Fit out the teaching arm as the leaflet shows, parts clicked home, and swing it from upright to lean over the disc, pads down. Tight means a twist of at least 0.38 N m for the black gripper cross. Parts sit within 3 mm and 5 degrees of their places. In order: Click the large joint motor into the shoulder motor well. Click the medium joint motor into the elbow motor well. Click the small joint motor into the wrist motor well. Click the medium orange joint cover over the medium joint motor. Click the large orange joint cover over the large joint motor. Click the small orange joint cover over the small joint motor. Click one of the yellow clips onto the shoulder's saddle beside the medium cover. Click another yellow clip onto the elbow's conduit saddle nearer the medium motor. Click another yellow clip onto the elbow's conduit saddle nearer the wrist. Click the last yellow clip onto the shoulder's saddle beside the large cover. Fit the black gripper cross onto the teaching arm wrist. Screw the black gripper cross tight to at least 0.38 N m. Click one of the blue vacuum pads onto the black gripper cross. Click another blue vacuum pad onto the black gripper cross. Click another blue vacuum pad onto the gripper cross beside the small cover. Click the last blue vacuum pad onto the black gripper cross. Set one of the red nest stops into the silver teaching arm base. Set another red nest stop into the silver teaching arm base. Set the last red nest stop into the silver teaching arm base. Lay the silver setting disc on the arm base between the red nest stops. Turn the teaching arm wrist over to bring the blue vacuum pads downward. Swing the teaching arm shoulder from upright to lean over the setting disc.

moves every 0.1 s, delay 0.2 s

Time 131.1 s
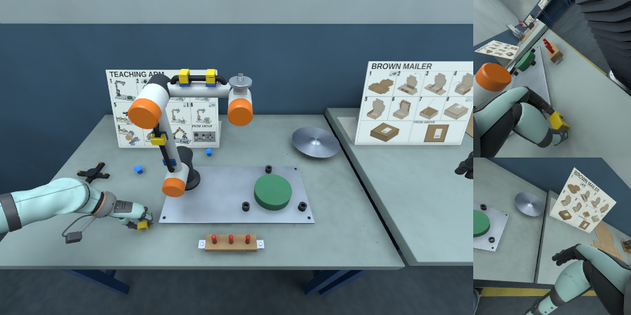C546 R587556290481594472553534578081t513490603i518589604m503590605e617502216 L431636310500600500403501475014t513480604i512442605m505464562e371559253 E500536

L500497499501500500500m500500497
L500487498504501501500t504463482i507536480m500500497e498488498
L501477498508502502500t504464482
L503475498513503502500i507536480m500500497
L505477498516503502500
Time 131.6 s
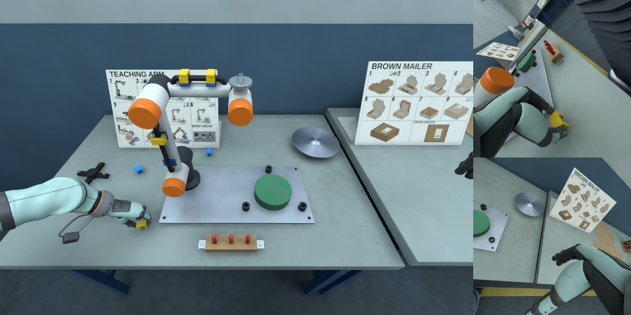C546 R587556290481594472553534578081t513490603i518589604m503590605e617502216 L431633310499600505403500476011t513477604i513444605m506463558e371557253 E500536

L506479498517504503500
L506481499518504503500m500500498
L507482500518504502500
L507482501518504502500
L506482501518504502500m500499499
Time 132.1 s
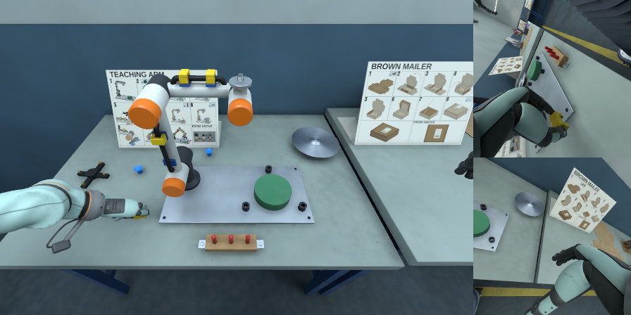C546 R587556290481594472553534578081t513490603i518589604m503590605e617502217 L434621311495593536402502483011t513477604i513444605m506463554e368547246 E500536

L505483502518503502500
L505483503518503501500
L505483503519504501500
L505484504519503502500
L505484505519503502500
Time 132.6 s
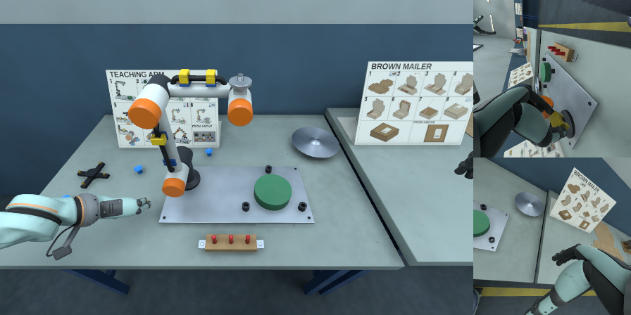C546 R587556290481594472553534578081t513490603i518589604m503590605e617502217 L437611314496575566401503490012t513477604i513444605m506462553e367546240 E500536

L505484506519503502500
L506484506519502502500
L508485505519501502500
L511485504519501502500
L514486504519502501500
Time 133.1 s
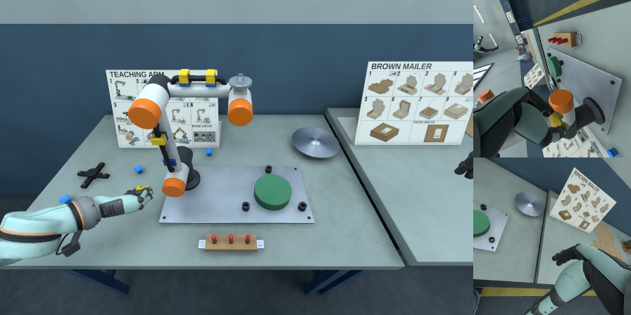C546 R587556290481594472553534578081t513490603i518589604m503590605e617502217 L440602318498548588400502496012t513477604i513444605m506462553e366558233 E500536

L517487503519502501500
L521489502519501502500
L523491502518500502500
L523493505516501501500
L520495507514501501500
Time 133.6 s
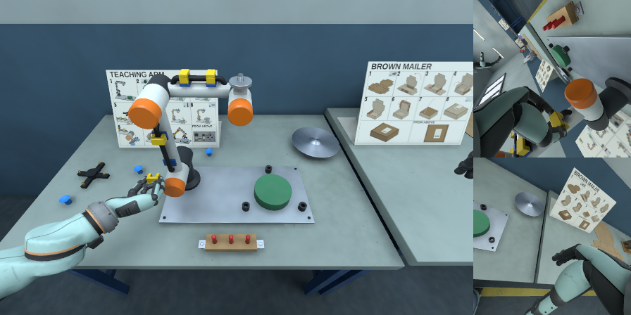C546 R587556290481594472553534578081t513490603i518589604m503590605e617502217 L450595321499514599400499499012t513477604i513444605m506462553e371580230 E500536

L512497504508500500500
hold
hold
hold
hold
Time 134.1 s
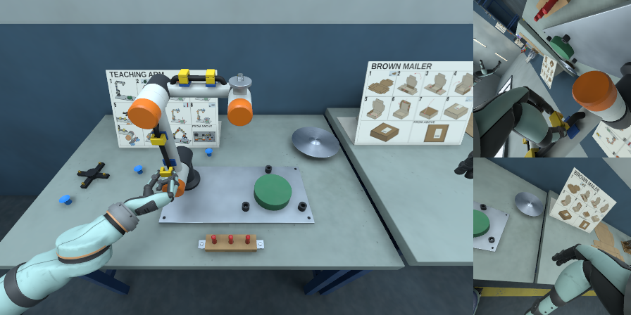C546 R587556290481594472553534578081t513490603i518589604m503590605e616502217 L456593323499498600400498499012t513477604i513444605m506462553e379595231 E500536

L500499505502501501500
L500500510
L499500512501500501500
L499499512
L500498510
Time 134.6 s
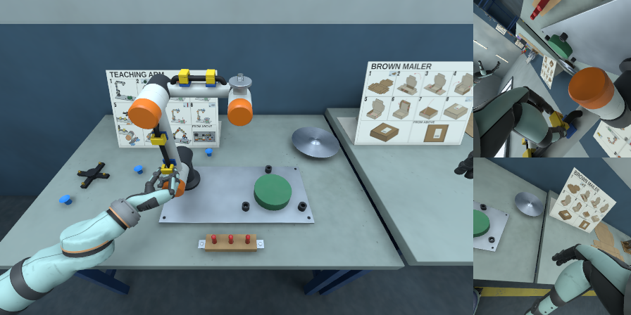C546 R587556290481594472553534578081t513490603i518589604m503590605e617502217 L456593326500496600400497500012t513477604i513444605m506462553e379596233 E500536

L500498509
L500499510
hold
hold
L499499507t503471488i505528488
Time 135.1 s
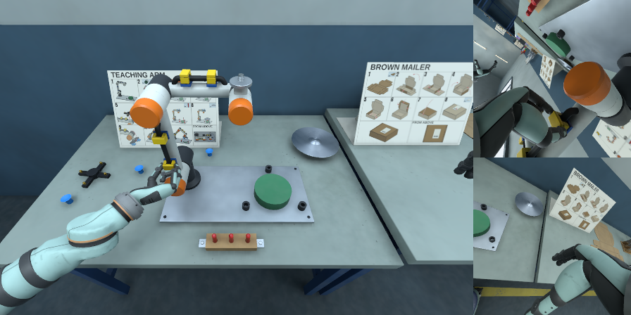C546 R587556290481594472553533578081t513490603i518589604m503590605e617502218 L456593330500495600400497500012t513478604i513444605m506462553e380596238 E500536

L499499505t501489497i502510497
L500499504t500501500i500499500
L500499503t500501500i500499500
L499499500t500501500i500498500
L499498497t500501500i500498500
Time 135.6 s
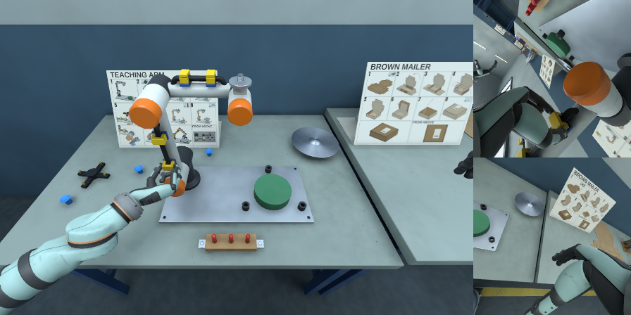C546 R587556290481594472553534578081t513490603i518589604m503590605e617502218 L456593330500495600400497500015t513480604i513443605m506462553e380595237 E500536

L500498494t500506500i500495500m500500501
L500498491i500493500m500501505
L500498487t500504500i500496500m500501506
L500499484i500499500m500501506
L500499488m500500504
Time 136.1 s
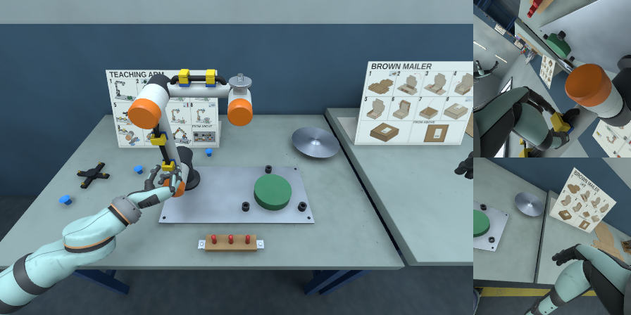C546 R587556290481594472553534578081t513490603i518589604m503590605e617502217 L456593327500496600400497500023t512485604i513436605m506463556e379595234 E500536

Lm500500503
Lt500499500
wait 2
Lt500503501i500497501m499500504
Lt500510502i502488502m499498518
Lt500519500i504480500m498481535
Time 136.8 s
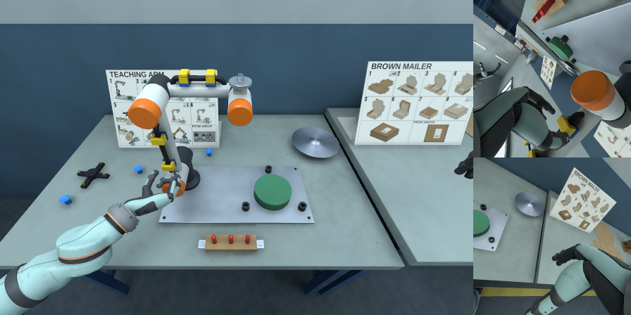C546 R587556290481594472553534578081t513490603i518589604m503590605e617502217 L456593323500496600400497500023t512485604i513436605m506464562e379596231 E500536

Lt501521498i505481498m498453537
Lt501516498i503487498m499455524
Lm500468508
Lt500503499m500484500
hold
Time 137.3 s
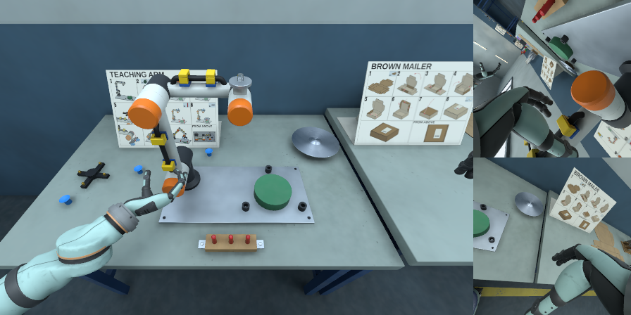C546 R587556290481594472553534578081t513490603i518589604m503590605e617502217 L456593323500496600400497500075t513507604i517413605m503426605e379596231 E500536

L498498498500500499500t499496501i500506501m500502499
L488497492498498497500t500491501i500511501m500511500
L476496486495496494500t500486501i500514501m500512500
L465494488492494491500t500494501i500502500m500501500
L459493493490492489500t500482501i500509501m500504500
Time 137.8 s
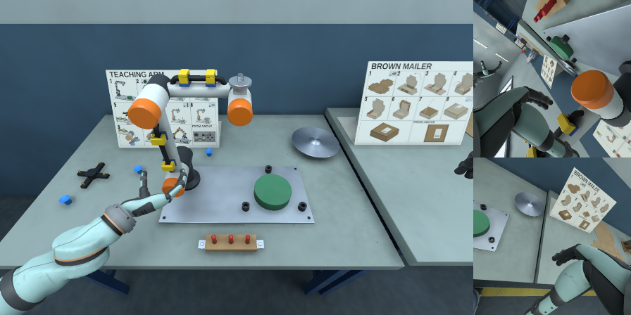C546 R587556290481594472553534578081t513490603i518589604m503590605e616502217 L454593322499497600400499499077t512506604i517418605m503417605e378595228 E500536

L458493499490490489500t500498500i500503500m500505500
L460493503491489489500i500502499m500505500
L463494505491488490500t500499500i500501500m500503500
L465494507491488490500t501480497i500512499m500507499
L468494509491488490500t500501500i500501500m500501500
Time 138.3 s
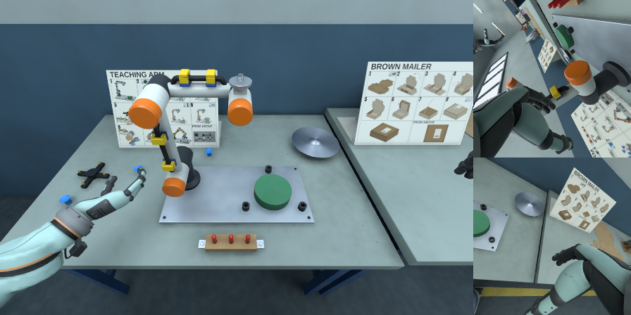C546 R587556290481594472553534578081t513490603i518589604m503590605e617502217 L432590319485517598403517482055t513494605i517427606m503426605e373586214 E500536

L470494511491487490500t500506499i501496499
L471495512492487490500
L473496513493487490500i500497500m500498500
L475496514493487490500t500502500
L477496514493487490500
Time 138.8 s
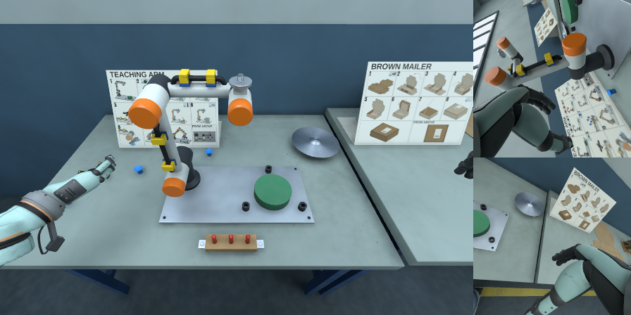C546 R587556290481594472553534578081t513490603i518589604m503590605e617502217 L414589325469538587415530457053t513493605i518427605m503427605e370579214 E500536

L478497515493487490500
L478499515493487491500
L479500516493486491500
L481500516493486490500
L482501516494486490500
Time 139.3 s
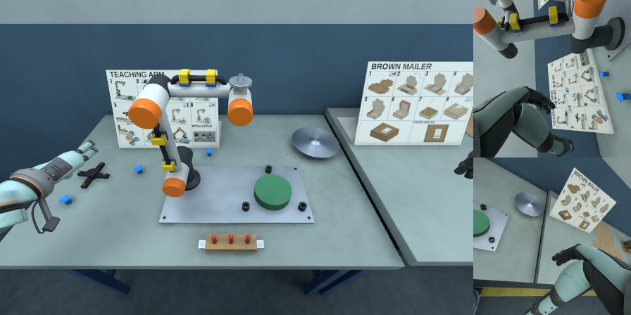C546 R587556290481594472553534578081t513490603i518589604m503590605e617502217 L400589333459556572435537434056t513495604i517427605m503426605e369578221 E500536

L482502516494486491500
L482504516494487490500
L483505516495487490500
L484506515495486490500
L484508515495486490500
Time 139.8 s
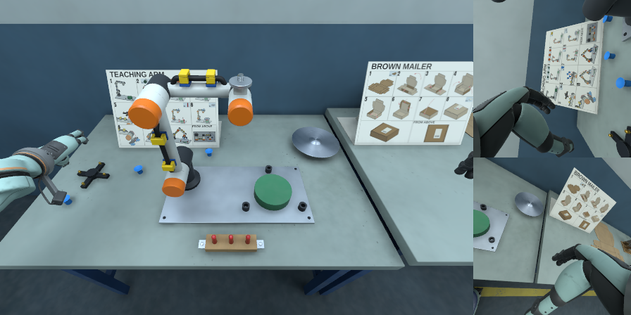C546 R587556290481594472553534578081t513490603i518589604m503590605e617502217 L389592342455573552462537415056t513495604i517427605m503426605e371579233 E500536

L485509515495486491500
L486510514495486490500
L486512513496486490500
L486513512496487490500
L487515510496487490500
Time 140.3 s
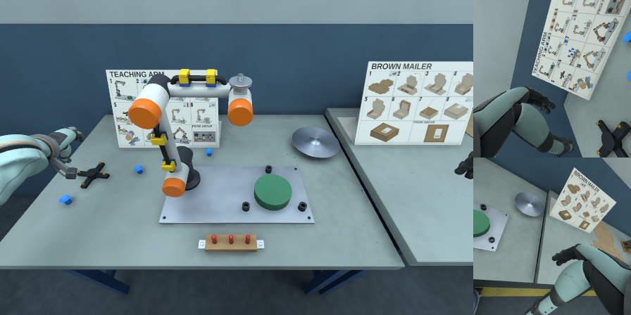C546 R587556290481594472553534578081t513490603i518589604m503590605e617502217 L380598350459586532494532406056t513495604i517427605m503426605e375584245 E500536

L488517509496486490500
L489518509497486490500
L489519508497486490500
L490521506497486489500
L491522505497487489500
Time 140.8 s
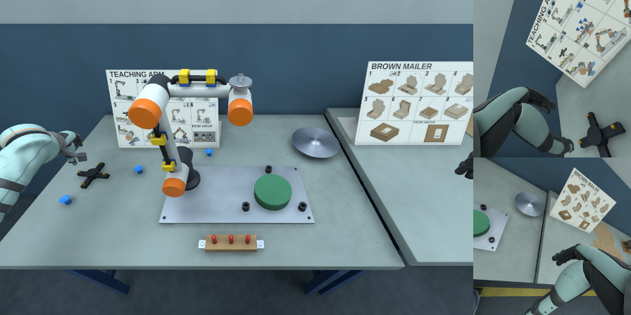C546 R587556290481594472553534578081t513490603i518589604m503590605e617502216 L374608356472595515525523406056t513495604i517427605m503426605e382587255 E500536

L492523504497487489500
L493524503497487489500
L495525501498487490500
L498524500498488491500
L499514499499493494500
